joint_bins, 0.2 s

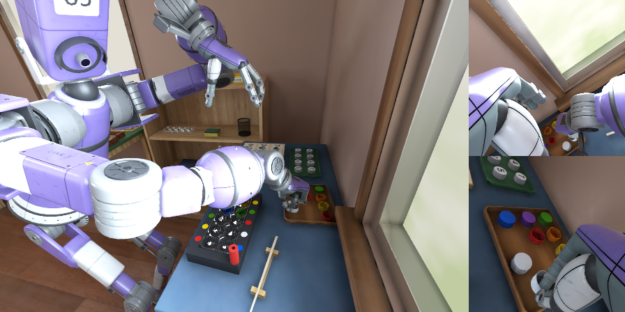R joints 113 11 -98 68 73 -42 19, 627 87 50, 1 0 -100, 71 71 1, 0, tips 15 40 123, 16 55 125, 6 44 66, -10 41 59. L joints 132 26 -58 111 72 -115 74, 483 46 380, 0 0 -100, -100 0 0, 96, tips 15 12 123, 21 -106 124, 4 -106 125, -13 -107 122. Torso joints 337. Base. Camera 620 -419 492, -26 85 -46, 96 25 -8

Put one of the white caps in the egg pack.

135 143 125 165 98 115 181 0 129 128 127 128 126 127 128 128 128 128 128 128 128 128 128 128 128 128 128 255 128 128 128 128 128 128 128 128 128 128 128 128 128 128 128 128
